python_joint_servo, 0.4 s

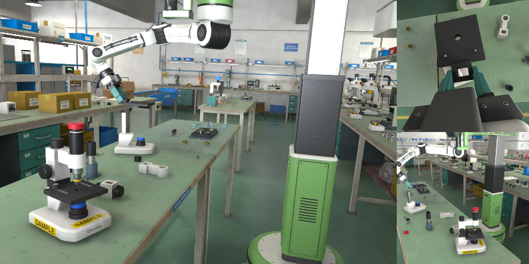R joints 42 96 -113 85 118 -97 -147, 792 -113 274, -57 -5 -82, -9 100 0, 43. Torso joints 572. Base. Camera 41 1289 422, 25 -95 -19, -96 -26 5
arm.servo_j([0.729, 1.674, -1.971, 1.489, 2.058, -1.697, -2.567])
arm.gripper.move(0.043)
torso.move(0.572)
base.move(0.000, 0.000, 0.000)

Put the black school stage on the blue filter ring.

arm.servo_j([0.686, 1.625, -2.015, 1.365, 1.916, -1.736, -2.824])
arm.gripper.move(0.033)
